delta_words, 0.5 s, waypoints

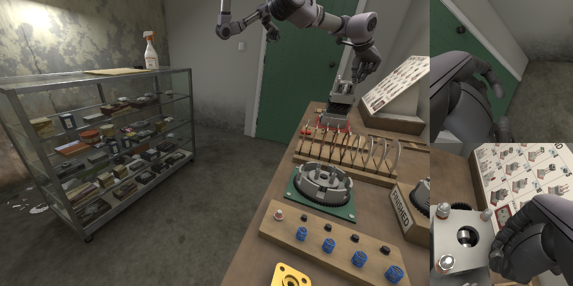R 630 110 836, -1 100 0, 93 1 36, 6, tips 14 35 124, 21 58 126, 5 54 125, -12 41 57, -27 39 53. L 425 -53 1534, 0 100 0, -94 0 -33, 13, tips 15 -27 109, 23 -66 110, 5 -43 74, -11 -40 66, -27 -37 59. Base. Camera 1143, 0 46 89, 100 -1 0

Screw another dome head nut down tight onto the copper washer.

R right 2 away 2 tipnear 1 cw 60 close 6t504521492i499488496m500491495r500501498l500501498 L right 0 open 1t500500499i500500500m500500500r500500500l500500500 B500500500
